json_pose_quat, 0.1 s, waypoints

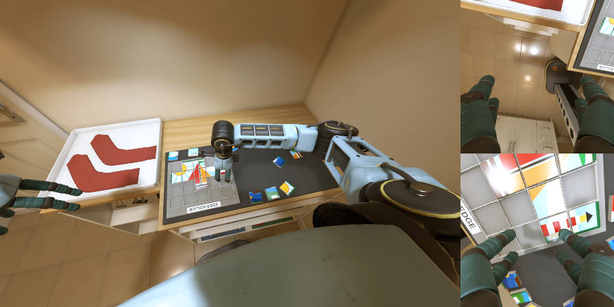R 411 -116 74, 1 0 -100, 88 -47 0, 57, tips 19 -37 131, 19 37 131, -19 37 131, -19 -37 131. L 362 331 282, 0 0 -100, 0 -100 0, 112, tips 19 66 131, 19 -66 131, -19 -66 131, -19 66 131. Base. Camera 121 -26 631, 54 -21 -82, -37 -93 0
{"right": {"position": [0.411, -0.116, 0.074], "rotation": [0.000, -0.857, -0.514, -0.004], "gripper": 0.057, "thumb": [0.019, -0.037, 0.131], "index": [0.019, 0.037, 0.131], "middle": [-0.019, 0.037, 0.131], "ring": [-0.019, -0.037, 0.131]}, "left": {"position": [0.362, 0.331, 0.282], "rotation": [0.001, 1.000, 0.000, -0.001], "gripper": 0.112, "thumb": [0.019, 0.066, 0.131], "index": [0.019, -0.066, 0.131], "middle": [-0.019, -0.066, 0.131], "ring": [-0.019, 0.066, 0.131]}, "base": [0.000, 0.000, 0.000]}

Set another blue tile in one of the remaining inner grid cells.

{"right": {"position": [0.409, -0.200, 0.074], "rotation": [-0.003, -0.916, -0.402, 0.000], "gripper": 0.059, "middle": [-0.019, 0.038, 0.131]}, "left": {"position": [0.362, 0.332, 0.282], "rotation": [0.000, 1.000, 0.000, -0.001]}}
